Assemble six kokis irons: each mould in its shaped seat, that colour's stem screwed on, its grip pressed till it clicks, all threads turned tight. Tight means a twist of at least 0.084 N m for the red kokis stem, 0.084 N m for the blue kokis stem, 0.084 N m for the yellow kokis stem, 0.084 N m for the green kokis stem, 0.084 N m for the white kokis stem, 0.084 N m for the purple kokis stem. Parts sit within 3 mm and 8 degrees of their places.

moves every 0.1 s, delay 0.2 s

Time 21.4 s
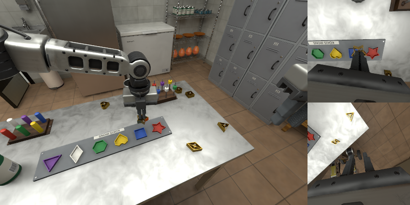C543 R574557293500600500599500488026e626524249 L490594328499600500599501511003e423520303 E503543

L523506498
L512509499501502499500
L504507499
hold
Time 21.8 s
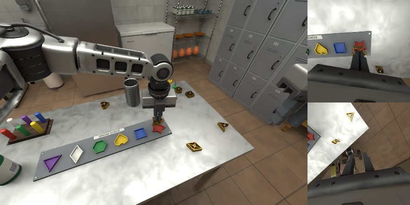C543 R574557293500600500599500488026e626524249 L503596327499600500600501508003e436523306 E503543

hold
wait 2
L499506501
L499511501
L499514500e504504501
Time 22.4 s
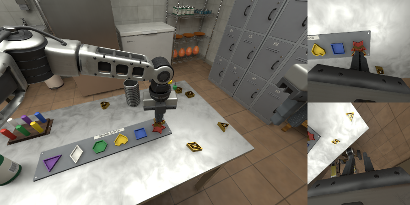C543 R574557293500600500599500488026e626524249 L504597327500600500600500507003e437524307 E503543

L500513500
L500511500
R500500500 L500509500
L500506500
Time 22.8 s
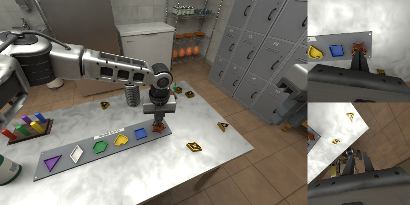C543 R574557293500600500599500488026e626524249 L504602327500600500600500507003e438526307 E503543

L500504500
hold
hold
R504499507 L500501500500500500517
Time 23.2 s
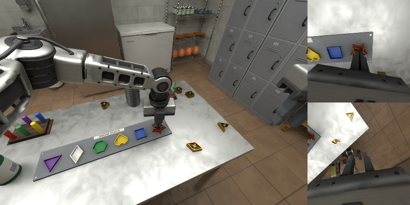C543 R574557293500600500599500488026e626524249 L504605327500600500600500507003e438527307 E503543

R510498516 L500499500
R516497526 L500491500
R520496533 L503481498500500500506
R523495537 L513473492500499500500
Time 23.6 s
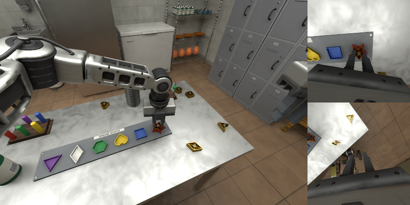C543 R576557296500600500599500488026e626524250 L504605327500600500600500507020e438527307 E503543

R523495539 L524470485500498500500
R521498535 L535478478500497500500
R517501528 L542489473500497500500e537491498
R511505518 L546497471500497500500
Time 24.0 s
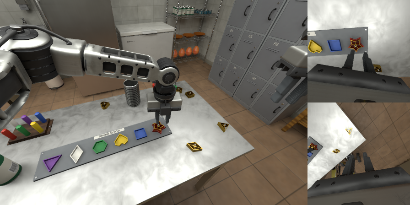C543 R585555312500600499599500488026e624524256 L509595324500600500600500508026e441522307 E503543

R506508509 L545500472500497500500
R502506503 L539502475499497500500
R501502501 L531504479500497500500
L520508486500497500500
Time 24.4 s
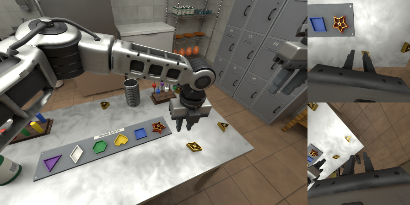C543 R590556320500600499599500488026e622525260 L528592312500600500599500513026e458521305 E503543

L511510493
L504507498
L501503500
hold
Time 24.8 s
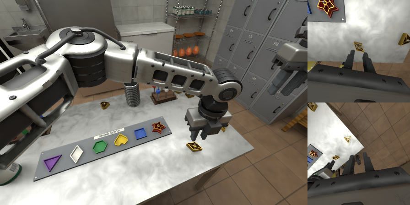C543 R590557320500600500599500488026e622525260 L537595306499600500599501517026e468524303 E503543

hold
L499507500
L499514500
L500518500
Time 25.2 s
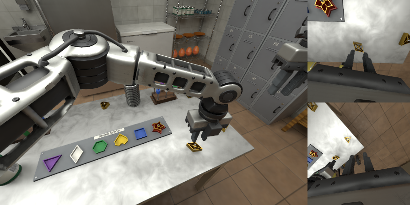C543 R590557320500600500599500488026e622525260 L538596306500600500599500517026e468524303 E503543

L500518500e502505499
Re500497499 L500516500e502506500
L500512500e500507500
L500508500e500505500
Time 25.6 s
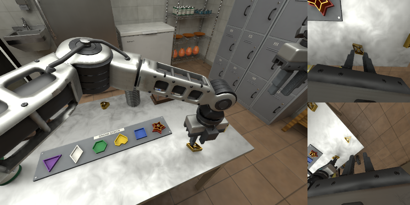C543 R590557320500600500599500488026e622525260 L537602306500600500599500517026e469527303 E503543

L500507500e500504500
Le499502500
hold
hold
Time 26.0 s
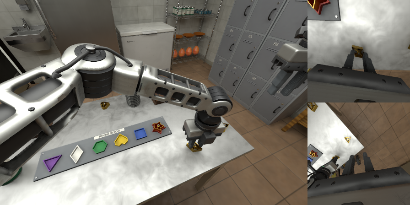C543 R590557320500600500599500488026e622524259 L537607306500600500599500517026e469530303 E503543

L500499501500499500474
hold
L500500500
hold
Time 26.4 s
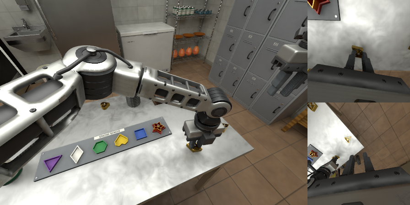C543 R590558320500600500599500488026e622524259 L537608306500600500599500517005e469531303 E503543

hold
hold
L499491500500503500500
L496482500500506500500
L483478499500508500500
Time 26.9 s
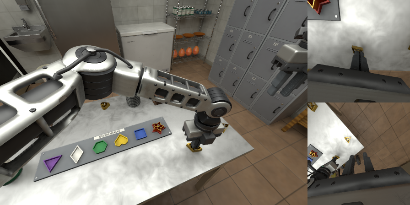C543 R590558320500600500599500488026e622524259 L537608306500600500599500517003e469531303 E503543

L468480498500509500500e469480507
L456486498500509500500
L450493496500509500500
L447497496499510500500
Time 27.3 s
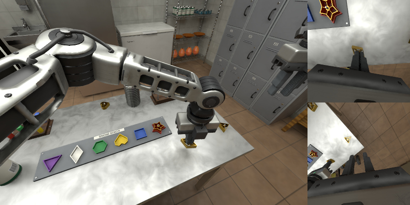C543 R590557320500600500599500488026e622524259 L528598305500600500600500505003e461524305 E503543

L447498497499510501500
L447498497500510501500e451493496
L447498496500510501500e450492492
L447498496500510500500e450493487
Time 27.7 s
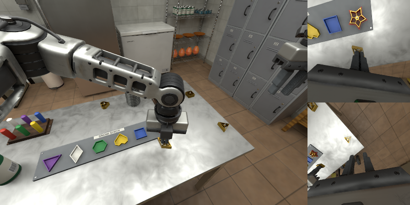C543 R590557320500600500599500488026e622524260 L506596303500600500600500490003e439520306 E503543

L447498497500509500500e449494482
L447497497500509501500
L447497496499510501500
L448498497499510501500
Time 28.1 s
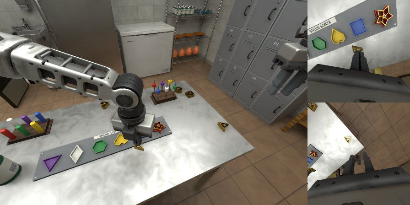C543 R590557320500600500599500488026e622524259 L483595302501600501597499476003e417517301 E503543

L448498497500510501500
L448497497500510500500
L447498496500509500500e457504454
L447498497500509501500
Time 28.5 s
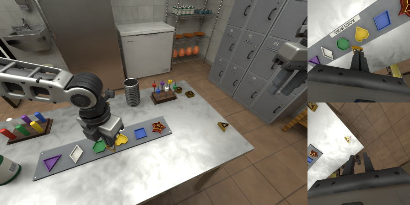C543 R590557320500600500599500488026e622524260 L460594300500600500592500462003e396518288 E503543

L450498497500510501500
L457500497500510501500
L465502498500509501500
L477506499500508501500
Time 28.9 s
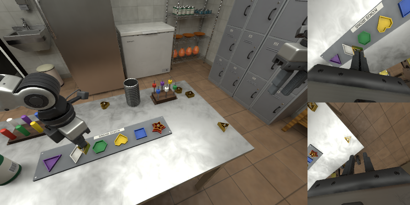C543 R590557320500600500599500488026e622524260 L439594299501600500586499449003e378522267 E503543

L488509499500507500500
L495507500
hold
hold
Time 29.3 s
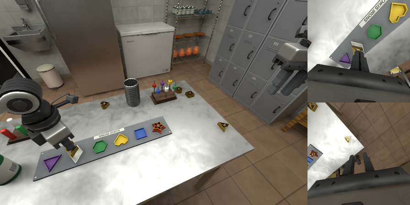C543 R590557320500600500599500488026e622524260 L430597298500600500580500440003e374526256 E503543

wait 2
L500505500
L500511500
L500514500
L500513500
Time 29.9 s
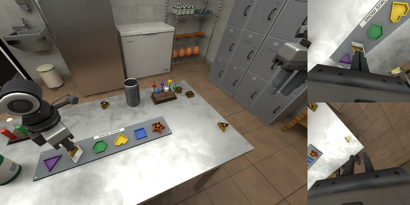C543 R590557320500600500599500488026e622524260 L430598298500600500580500440003e373526256 E503543

L500511500
L500508500
L500506500
L500504500
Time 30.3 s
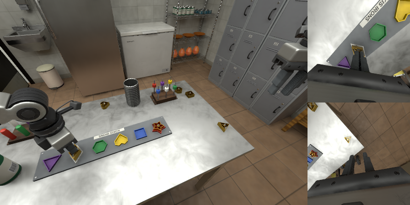C543 R590557320500600500599500488026e622524260 L430603298500600500580500440003e374527257 E503543

hold
hold
L500500501500500500517
hold
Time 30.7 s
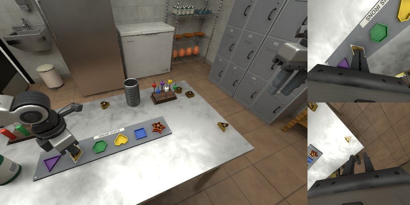C543 R590557320500600500599500488026e622524260 L430605298500600500580500440003e374528258 E503543

L500500500
hold
L500499500
L500491500
L501481503500500500506
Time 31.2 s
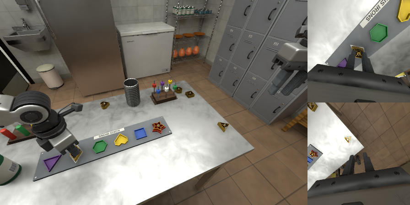C543 R590557320500600500599500488026e622524260 L430605298500600500580500440020e374528258 E503543

L502473515500501500500
L503471529500502500500
L504478542500503500500
L505488550500504500500
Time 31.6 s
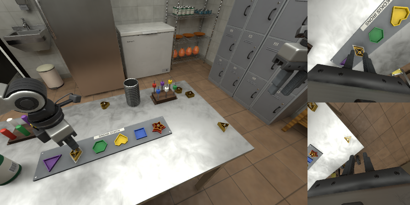C543 R590557320500600500599500488026e622524260 L430596303500600500579500439026e374526258 E503543

L506496554500504500500
L506500555500504500500
L506501555500505500500
L506501555500505500500e530498535
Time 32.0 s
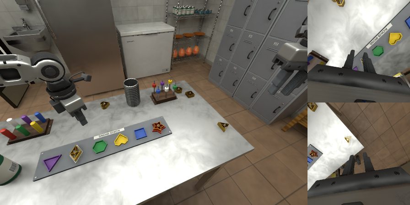C543 R590557320500600500599500488026e622524260 L433591324500600500576500435026e381522272 E503543

L506501555501504500500e533499534
L505502554501504501500e535502531
L504504547501504501500
L504505538501504500500
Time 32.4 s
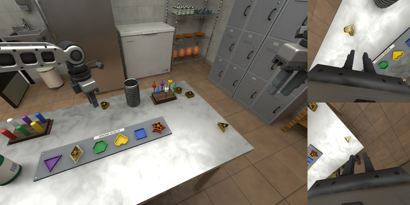C543 R590557320500600500599500488026e622524259 L435592347500600499571499430026e394521287 E503543

L502508525501504500500
L500511513501503500500
L499508505
hold
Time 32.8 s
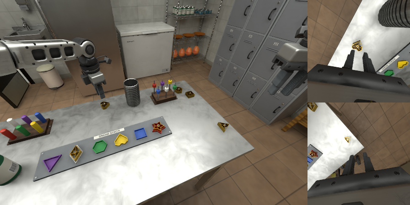C543 R590557320500600500599500488026e622524259 L437594361500600499567499426026e407525297 E503543

hold
hold
L499507500
L500514499
L500519499
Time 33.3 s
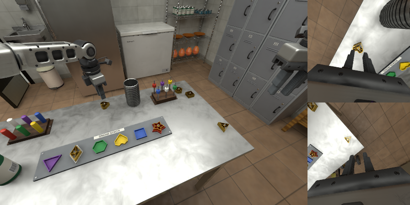C543 R590557320500600500599500488026e622524259 L436596362500600500567500425026e408526298 E503543

L500518500
L500516500
L500512500
L500509500
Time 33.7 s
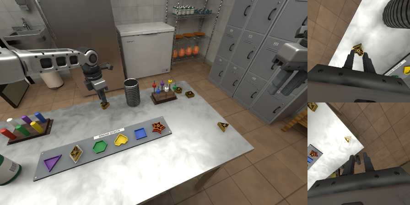C543 R590557320500600500599500488026e622524260 L436603362500600500567500425026e408529298 E503543

L500506500
L500503500
hold
L500500500500500500474
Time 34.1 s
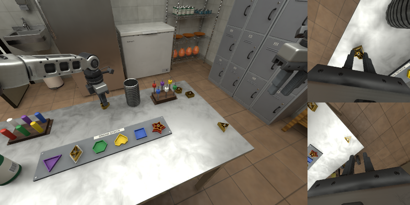C543 R590557320500600500599500488026e622524260 L436607362500600500567500426026e409532298 E503543

hold
hold
hold
hold
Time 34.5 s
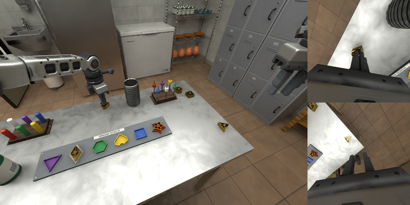C543 R590557320500600500599500488026e622524259 L436607362500600500567500426003e409532298 E503543

hold
Re500499500 L500491500e501492500
L500481500
R500500500 L501469499
L503462495500499500500
L509462484500493500500
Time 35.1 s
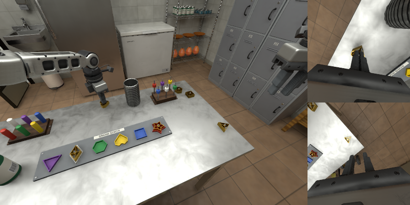C543 R590557320500600500599500488026e622524259 L436603362500600500567500425003e408529298 E503543

L517468472499485500500
L522480464499477500500e486480487
L525491459500471500500
L526500457500469500500
